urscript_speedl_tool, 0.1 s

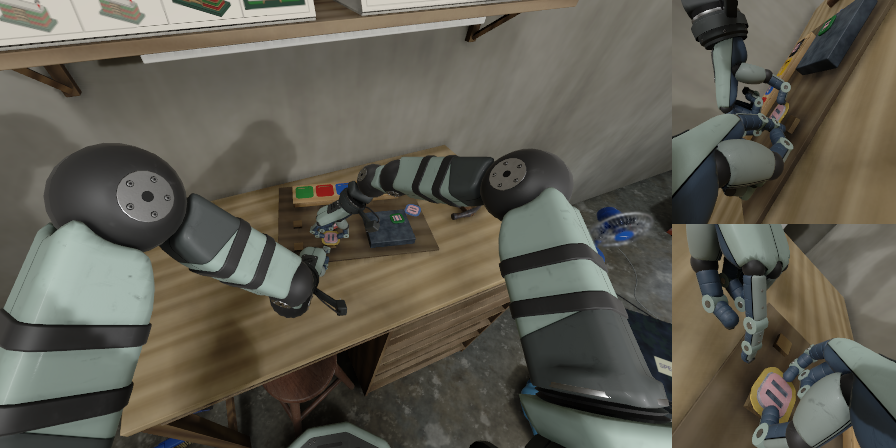R -14 552 447, 2 100 -1, -100 2 4, 18, tips 14 18 91, 14 59 91, 5 38 53, -8 36 47. L -41 562 355, 3 96 28, -17 28 -95, 0, tips 27 -65 80, 24 -92 102, 5 -34 54, -8 -32 49. Base. Head -8 48. Camera 590, 0 75 67, 100 0 0

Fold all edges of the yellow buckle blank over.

speedl(in_tool([-0.013, 0.005, 0.068, -0.01, 0.01, 0.09]), a=5) # right
rq_move(245) # right
set_thumb([0.000, 0.000, 0.000]) # right
set_index([0.000, 0.000, 0.000]) # right
set_middle([0.000, 0.000, 0.000]) # right
set_ring([0.000, 0.000, 0.000]) # right
speedl(in_tool([0.002, -0.024, 0.022, 0.00, 0.00, 0.00]), a=5) # left
rq_move(255) # left
set_thumb([0.000, 0.000, 0.000]) # left
set_index([0.000, 0.000, 0.000]) # left
set_middle([0.000, 0.000, 0.000]) # left
set_ring([0.000, 0.000, 0.000]) # left
set_base([0.000, 0.000, 0.00])
set_head([0.00, 0.00])
